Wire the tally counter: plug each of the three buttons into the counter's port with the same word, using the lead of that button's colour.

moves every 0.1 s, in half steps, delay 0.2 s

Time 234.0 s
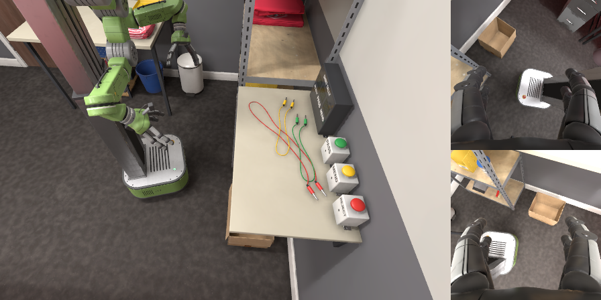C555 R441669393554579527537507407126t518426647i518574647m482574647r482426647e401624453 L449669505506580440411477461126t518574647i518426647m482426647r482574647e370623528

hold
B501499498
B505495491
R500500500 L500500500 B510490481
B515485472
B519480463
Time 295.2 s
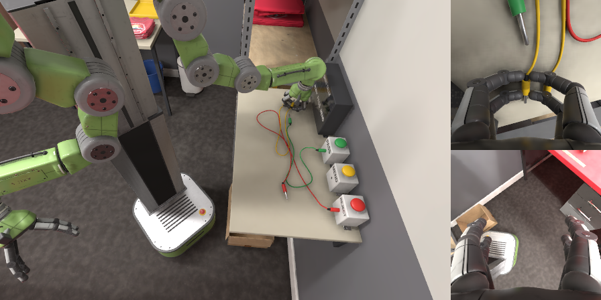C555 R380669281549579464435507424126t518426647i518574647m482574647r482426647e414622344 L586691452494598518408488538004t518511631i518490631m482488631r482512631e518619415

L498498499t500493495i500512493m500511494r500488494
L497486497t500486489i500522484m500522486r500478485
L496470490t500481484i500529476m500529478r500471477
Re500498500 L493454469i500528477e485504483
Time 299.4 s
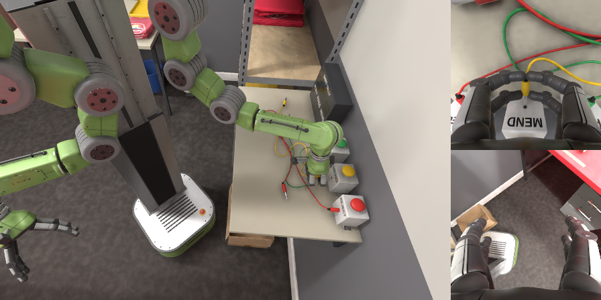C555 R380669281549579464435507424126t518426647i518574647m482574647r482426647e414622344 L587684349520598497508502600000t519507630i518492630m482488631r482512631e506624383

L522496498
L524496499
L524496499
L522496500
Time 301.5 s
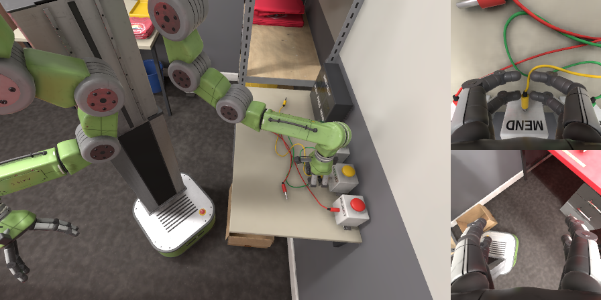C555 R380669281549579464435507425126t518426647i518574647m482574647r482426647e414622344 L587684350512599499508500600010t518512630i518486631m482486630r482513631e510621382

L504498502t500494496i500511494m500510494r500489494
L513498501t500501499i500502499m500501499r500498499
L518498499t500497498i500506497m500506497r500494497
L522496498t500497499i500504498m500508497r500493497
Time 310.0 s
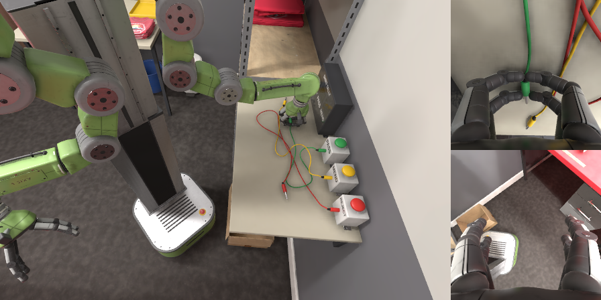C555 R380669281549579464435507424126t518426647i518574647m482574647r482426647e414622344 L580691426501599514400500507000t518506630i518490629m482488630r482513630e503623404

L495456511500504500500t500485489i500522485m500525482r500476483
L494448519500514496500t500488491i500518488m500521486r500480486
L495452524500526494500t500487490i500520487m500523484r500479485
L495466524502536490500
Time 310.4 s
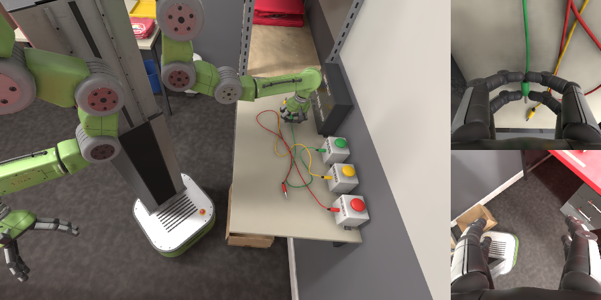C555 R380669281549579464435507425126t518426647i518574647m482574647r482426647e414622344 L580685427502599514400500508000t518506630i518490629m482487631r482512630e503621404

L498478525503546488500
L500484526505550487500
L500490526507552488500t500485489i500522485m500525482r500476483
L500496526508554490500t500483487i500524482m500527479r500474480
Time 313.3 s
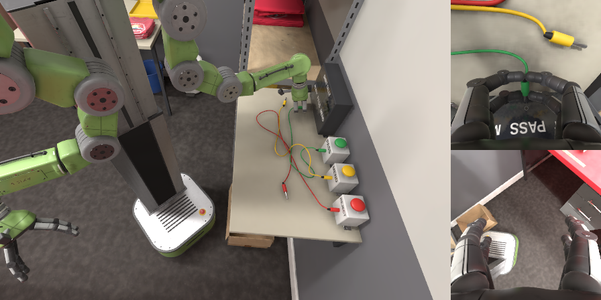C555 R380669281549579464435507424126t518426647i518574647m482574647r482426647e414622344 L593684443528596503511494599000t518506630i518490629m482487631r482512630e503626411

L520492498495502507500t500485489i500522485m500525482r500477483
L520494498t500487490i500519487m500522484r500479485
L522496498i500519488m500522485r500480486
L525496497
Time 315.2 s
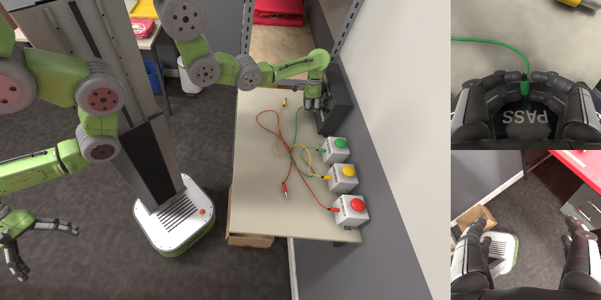C555 R380669281549579464435507425126t518426647i518574647m482574647r482426647e414622344 L603683443519598498512500599015t519516630i518485630m482485630r482515630e519617416

L465500501501496509500
L471500501501496509500t500496500i500502500m500503500r500497500
L480502501t500495500i500505500m500505500r500495500
L489500500
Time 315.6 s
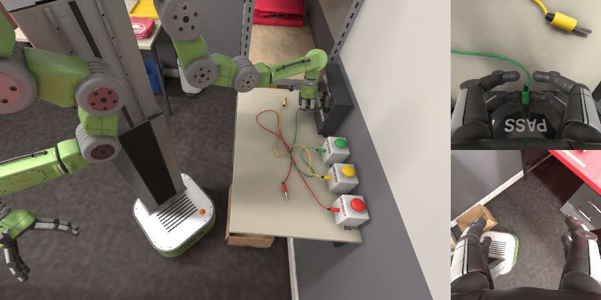C555 R380669281549579464435507425126t518426647i518574647m482574647r482426647e414622344 L597684443514599499509500600017t519517631i518484630m482484631r482516630e517618416

L494498500499500502500t500496500i500505500m500505500r500495500
L496498498t500500499i500503499m500503499r500497499
L504498500t500494496i500511494m500511494r500489494
L512498498t500500499i500501499m500502499r500498499
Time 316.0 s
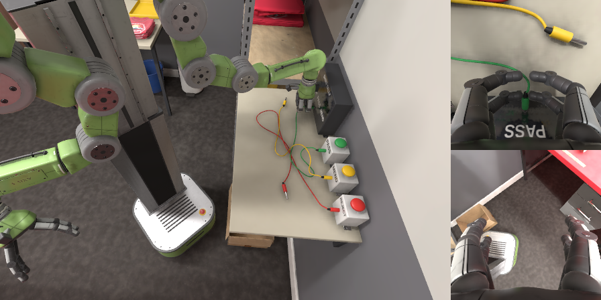C555 R380669281549579464435507424126t518426647i518574647m482574647r482426647e414622344 L595684443511599500508500600008t519512630i518488630m482488631r482512630e516618415

L516496498t500495498i500508496m500509495r500491495
L523496496t500493496i500511494m500516491r500485491
L529496497t500487492i500519487m500523484r500478484
L534494496t500485490i500521484m500527480r500474480
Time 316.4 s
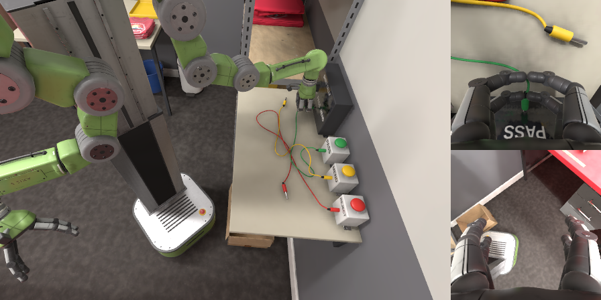C555 R379669281549579464435507424126t518426647i518574647m482574647r482426647e414622344 L595684443510600499508500600000t519509628i518493628m482490630r482509629e517618416

Li500521483m500527479r500473479
Lt500485490i500522483m500527479r500473479
Lm500528479
Lr500472480
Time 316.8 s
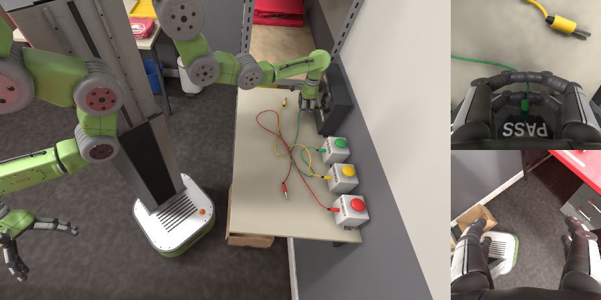C555 R379669281550579464435507424126t518426647i518574647m482574647r482426647e414622344 L598684443509600499508500600000t519506628i518495627m482491629r482509629e520616416

Lt499485489i500523482r500472479
L505496498m500528478
L496496498r500472478
L494498500i500524481m500529477r500471477
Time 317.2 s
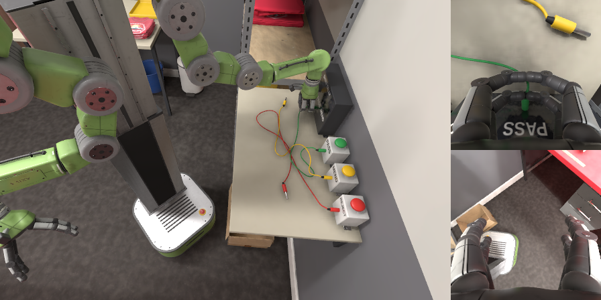C555 R379669282550579464435507424126t518426647i518574647m482574647r482426647e414622344 L598684443510600499508500600000t519505628i518495628m482492630r482508630e520616416

hold
hold
hold
Lt501484489
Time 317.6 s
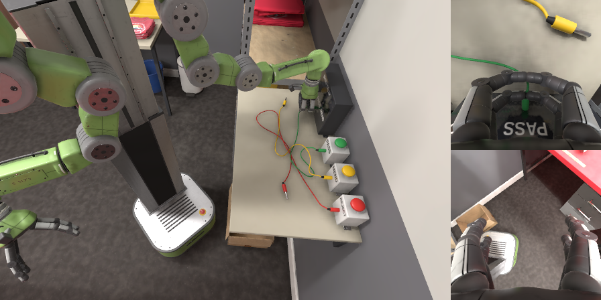C555 R380669281549579464435507425126t518426647i518574647m482574647r482426647e414622344 L597684442510599499508500600000t518505628i518496628m482492631r482508630e519617416

Lt501485489m500528477
L496496500t500491493i500516488m500520484r500479484
L496494500t500504500i500500498m500504495r500496495
L491490501t500513503i500487501m500491499r500509499
L484484502t500513503i500485502m500488499r500511499
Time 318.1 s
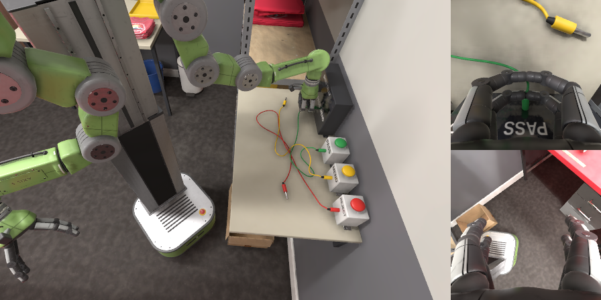C555 R380669281549579464435507425126t518426647i518574647m482574647r482426647e414622344 L597684442510599499508500600000t519505629i518496629m482492631r482508631e519617416

L475474503t500509502m500487501r500512501
L468466504501498498500m500493501r500507501
L462464508503490497500m500498501r500502501
L459468511505478493500m500501500
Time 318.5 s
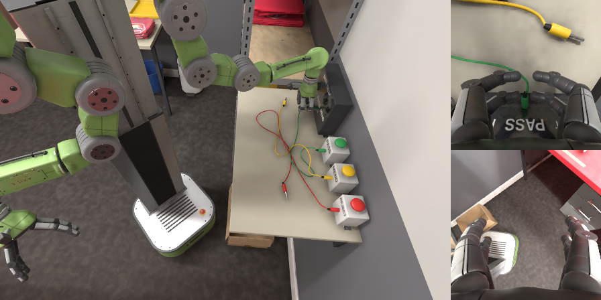C555 R380669281549579464435507424126t518426647i518574647m482574647r482426647e414622344 L595681443510599499508500600019t519518631i518483630m482482630r482517630e516617415

L464476514506464490500r500499500
L471484514507456488500
L472488515507448483500
L472492515505444483500
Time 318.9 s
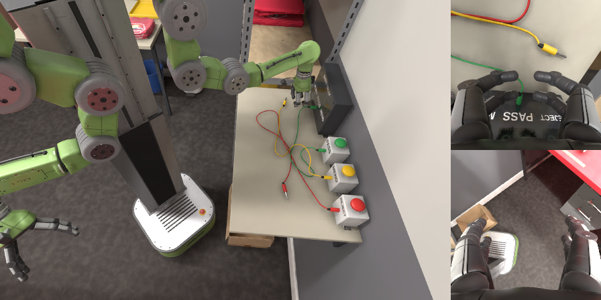C555 R380669281549579464435507425126t518426647i518574647m482574647r482426647e414622344 L587675445515599505493497600022t519519631i518481630m482480631r482520631e507619413

L472494517501444481500
L472496517499446480500
L472500517497446481500
L472506517494444483500
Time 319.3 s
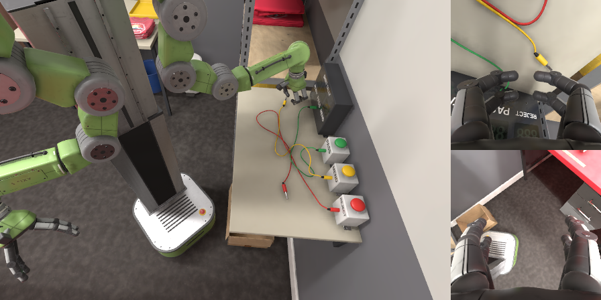C555 R380669281549579464435507425126t518426647i518574647m482574647r482426647e414622344 L582673449523596515455497589022t519519631i518481630m482481630r482519631e498622409

L474510517490446481500
L476514516490448483500
L481514514489452485500
L487514512489460489500
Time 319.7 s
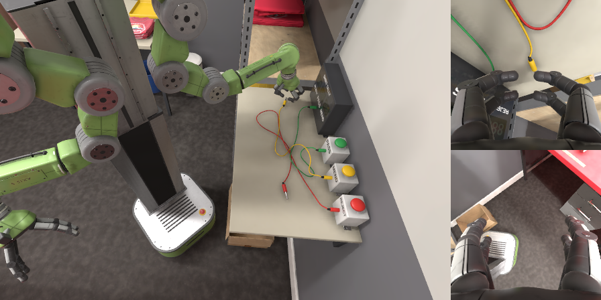C555 R380669281549579464435507425126t518426647i518574647m482574647r482426647e414622344 L577674453529593521424509565022t519519631i518481630m482481630r482519631e490625407

L493512508492472493500
L497510503495484496500
L500508504
L502506505
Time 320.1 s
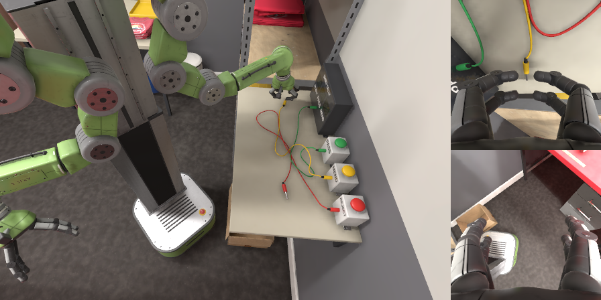C555 R380669281549579464435507424126t518426647i518574647m482574647r482426647e414622344 L574677455530593523410519539022t519519631i518481630m482481630r482519631e487625406

hold
hold
hold
L502510501496498509500
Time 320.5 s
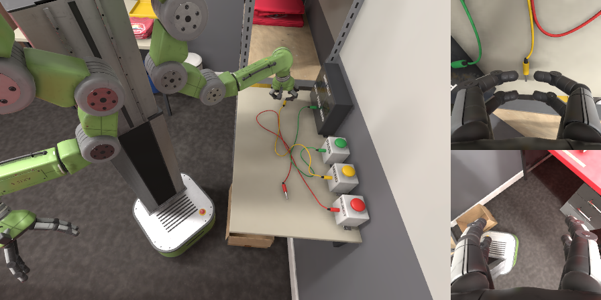C555 R380669281549579464435507424126t518426647i518574647m482574647r482426647e414622344 L575678456530593523409521537022t519519631i518481630m482481630r482519631e488626406

L508522501492498519500
L516534502489498528500
L517542500487500531500
L514536502489500526500
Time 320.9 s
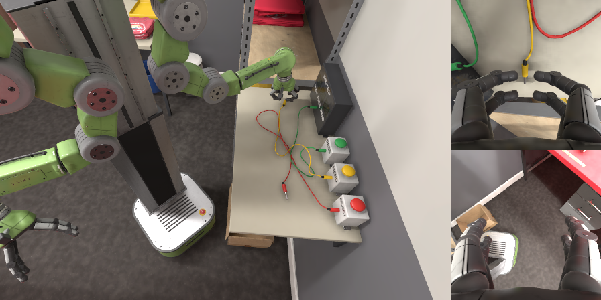C555 R379669281549579464435507424126t518426647i518574647m482574647r482426647e414622344 L575680456526594522408517535022t519519631i518481630m482481630r482519631e492625408

L506526500493500517500
L498520499497500507500
L496518498t500497499i500502500m500503500r500497500
L496512498500500500500t500495499i500505500m500505500r500495500
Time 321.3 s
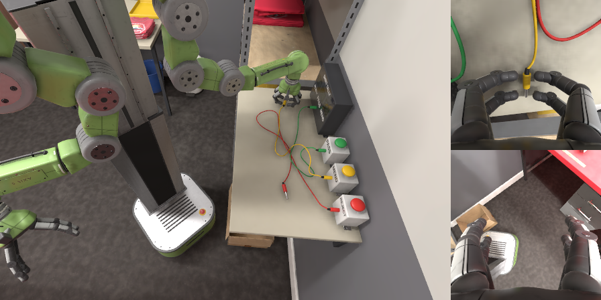C555 R380669282549579464435507424126t518426647i518574647m482574647r482426647e414622344 L578689456506599514406501534022t519519631i518481630m482481630r482519631e505621414

L498504499
Lt500497500i500505500m500505500r500495500
Lt500498500i500505500m500505500r500495500
Lt500498500m500505500r500495500
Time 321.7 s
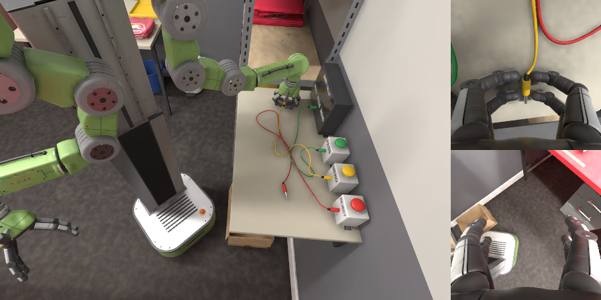C555 R379669281549579464435507424126t518426647i518574647m482574647r482426647e414622344 L577692456505599513406500534016t519515630i518484630m482484630r482516631e506621415

Lt500497500i500504500m500505500r500495500
Lt500497501i500504501m500499500r500500499
Lt500496500i500505500m500499499r500501499
Lt500496500i500499500
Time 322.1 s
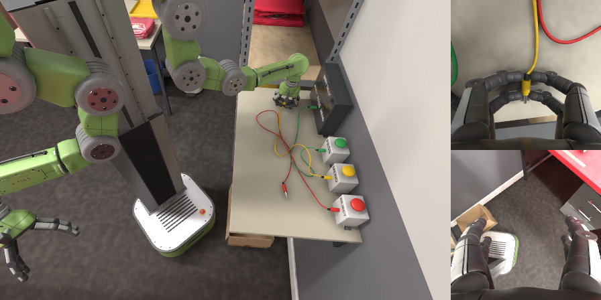C555 R380669281549579464435507424126t518426647i518574647m482574647r482426647e414622344 L578692456505599513406500534007t519512630i518489630m482488631r482512631e506621414

Lt500497498i500505497m500506497r500494497
Lt500490493i500516489m500517490r500483490
L498494499t500485487i500526480m500526482r500474482
L498484499t500483486i500528478m500528479r500471479
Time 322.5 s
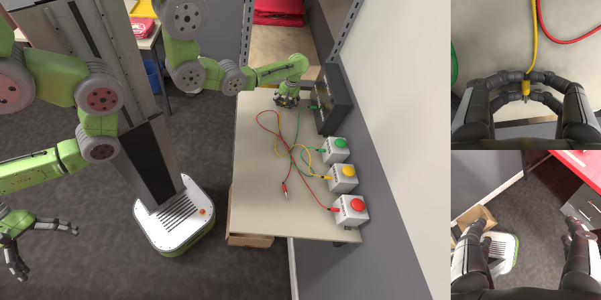C555 R380669281549579464435507424126t518426647i518574647m482574647r482426647e414622344 L578691456505599513406500535004t519510631i518489631m482488630r482512630e506621415

L497468497r500471478
L497458490500502500500m500528478
L498450480499510497500
L497448471498522495500i500526480
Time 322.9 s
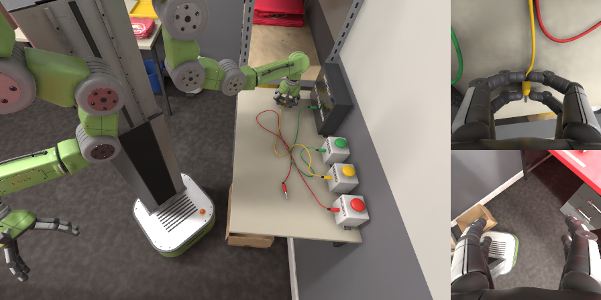C555 R380669281549579464435507424126t518426647i518574647m482574647r482426647e414622344 L578689456505599514406500535000t519508629i518492629m482488630r482513631e505621414

L498456462499536491500
L500466457500546489500
L501476451500552489500
L503484445502556490500
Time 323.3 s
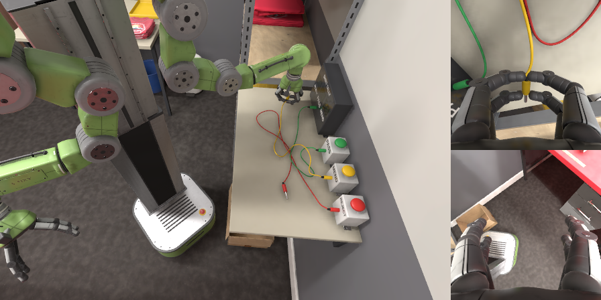C555 R380669281549579464435507425126t518426647i518574647m482574647r482426647e414622344 L578680451509599512410503544000t519508629i518492629m482488630r482513631e501620411

L506492444506558491500
Re500498500 L507498445508558490500e473522481
L507506445509556493500
L510514444511556494500
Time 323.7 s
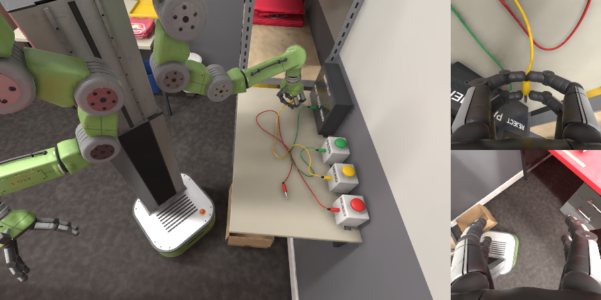C555 R380669281549579464435507425126t518426647i518574647m482574647r482426647e414622344 L579675439522597508438508578000t519508629i518492629m482488630r482513631e494622407

L515518448512556496500
L519524454512554496500
L522524466512548496500
L521524476512542498500
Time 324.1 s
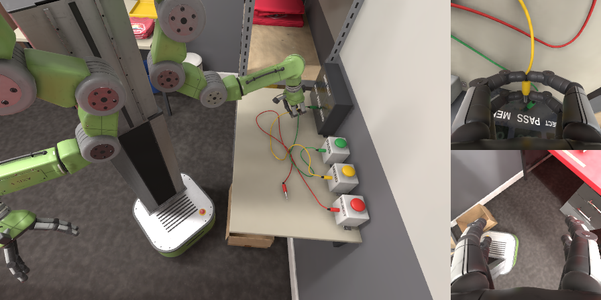C555 R380669281549579464435507424126t518426647i518574647m482574647r482426647e414622344 L581678428528596505475502597000t519508629i518492629m482488630r482513631e490626404

L517518485508528501500
L512512492504516500500
L510504497503508499500
L506504500
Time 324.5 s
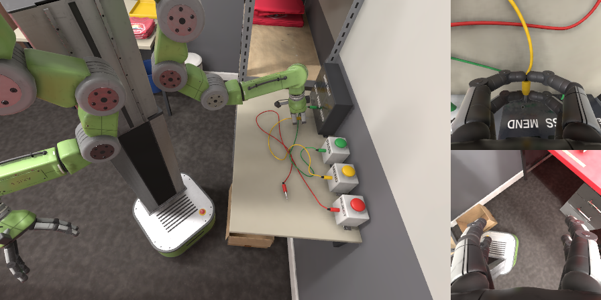C555 R380669281549579464435507424126t518426647i518574647m482574647r482426647e414622344 L586683422530595504504494600000t519508629i518492629m482488630r482513631e492628403

L504500500
hold
hold
hold
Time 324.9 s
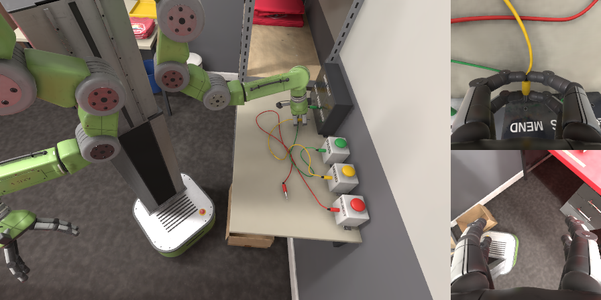C555 R380669281549579464435507424126t518426647i518574647m482574647r482426647e414622344 L588684422531595504508493599000t519508629i518492629m482488630r482513631e493628403

L513498501495500507500e529478508
L528496501492500514500e557468514
L537494500491500516500e569468515
L533498498492500514500e561478514
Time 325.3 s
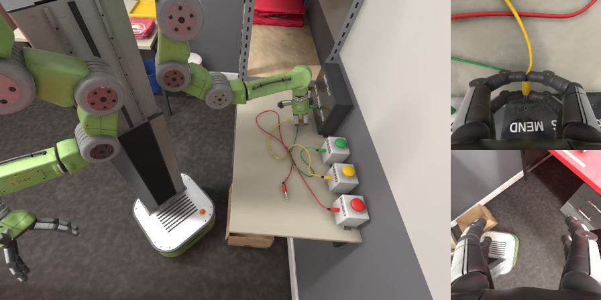C555 R379669281549579464435507424126t518426647i518574647m482574647r482426647e414622344 L590683422528596502508495600000t519508629i518492629m482488630r482513631e495627404

L530496499e546484510
L524496499e530490506
L520496498e524492503
L521496496e524490503
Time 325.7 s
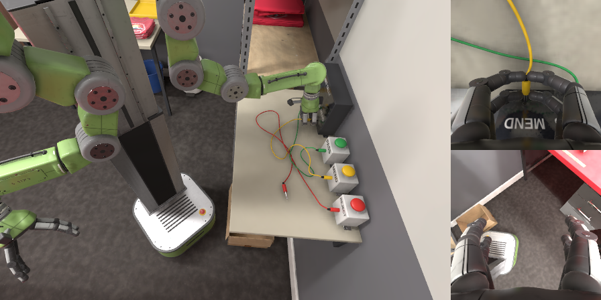C555 R380669281549579464435507424126t518426647i518574647m482574647r482426647e414621344 L597684421520598498508500600000t519508629i518492629m482488630r482513631e508621406

L525496497e527492502
L524496499
L518496499
L509496499
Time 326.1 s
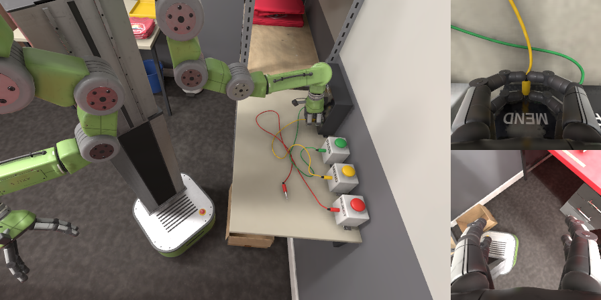C555 R379669281549579464435507424126t518426647i518574647m482574647r482426647e414622344 L601683421520598498508500600000t519508629i518492629m482488630r482513631e513620407

hold
hold
L504496500500500500500t499485490i500523482m500526481r500473480
Lt499494495i500512491m500516490r500484489
L502498501t500504500i500497499m500501498r500498497
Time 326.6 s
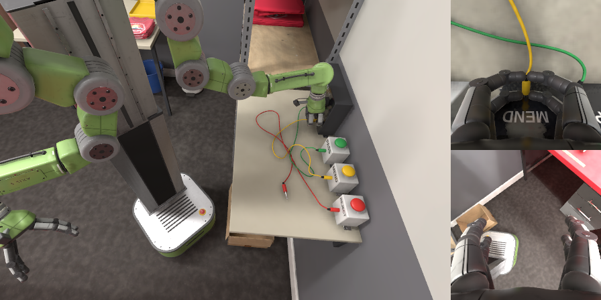C555 R379669281549579464435507424126t518426647i518574647m482574647r482426647e414622344 L602683421520598498508500600000t519508629i518492629m482488630r482513631e514619407

L497498501500500500500t500507501i500492501m500496500r500503499
L491498501501500503500t500507501i500491501m500495500r500504499
L482500501500500506500t500506502i500491502m500494501r500505500
L471500501499500508500t500502501i500497501m500498501r500502501
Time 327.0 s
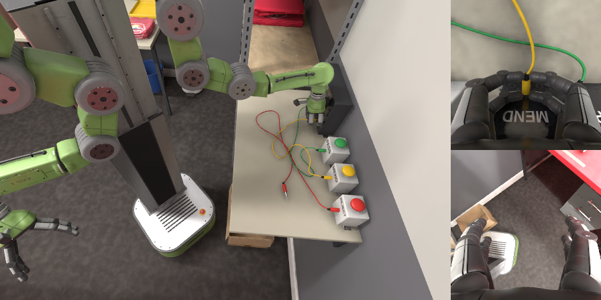C555 R380669281549579464435507425126t518426647i518574647m482574647r482426647e414622344 L602683421519598498508500600009t518513629i518488629m482487630r482513630e514619407

L464500503501498509500
L462500502501498509500t500499500m500501500
L469500502501500507500t500495500i500503500m500503500r500498500
L478500502500500504500t500494500i500505500m500505500r500495500
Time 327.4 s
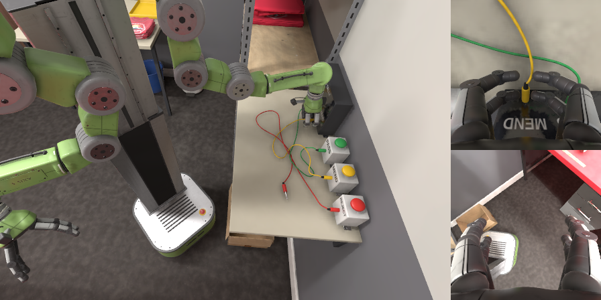C555 R380669281549579464435507425126t518426647i518574647m482574647r482426647e414622344 L597684421514599499508500600018t518517631i518483631m482484631r482516631e513619407

L487500501500500504500i500505500m500505500r500495500
Lt500497500i500505500m500505500r500495500
Lt500499499i500504498m500504498r500496498
L504498500t500494496i500511494m500511494r500490494
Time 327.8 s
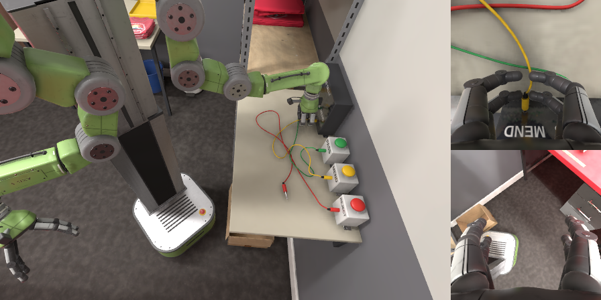C555 R380669281549579464435507424126t518426647i518574647m482574647r482426647e414622344 L593684422510599499508500600007t518511631i518488631m482488631r482512631e511620407

L512498498t500500499i500502499m500503499r500498499
L516498498t500497498i500505498m500507497r500493497
L522496498t500496497i500508496m500512493r500488494
L529496497t500489493i500516489m500520487r500481487
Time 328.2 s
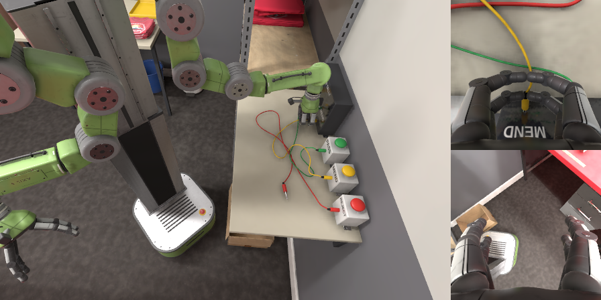C555 R379669281549579464435507424126t518426647i518574647m482574647r482426647e414622344 L593684422509600499508500600000t518508629i518494628m482491630r482510629e512619407

L532496496t500486490i500521483m500526479r500474480
L527498498t500485490i500521483m500528478r500473479
Li500522483
Lm500527480r500473480
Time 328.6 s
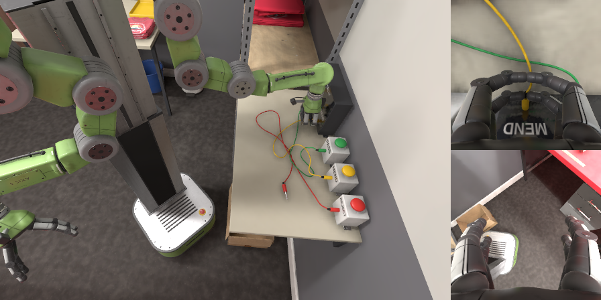C555 R379669281550579464435507424126t518426647i518574647m482574647r482426647e414622344 L596684421509600499508500600000t518506627i518496627m482492629r482509629e515618407

Lt500485490i500523482m500528479r500473479
L513494499
L504494500t500485489m500528478r500472478
L496494500t500485489i500524481
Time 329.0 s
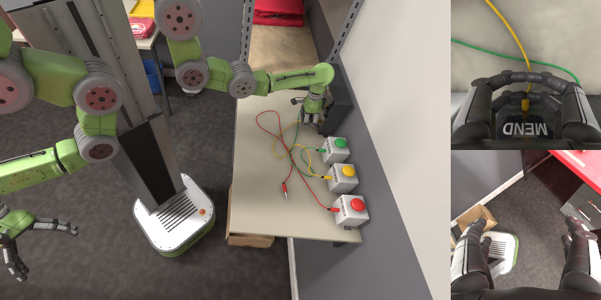C555 R379669281550579464435507424126t518426647i518574647m482574647r482426647e414622344 L596684421509600499508500600000t518506628i518495628m482492630r482508630e515618407

L494496500m500528477
L494498500m500529477
hold
Lr500471477
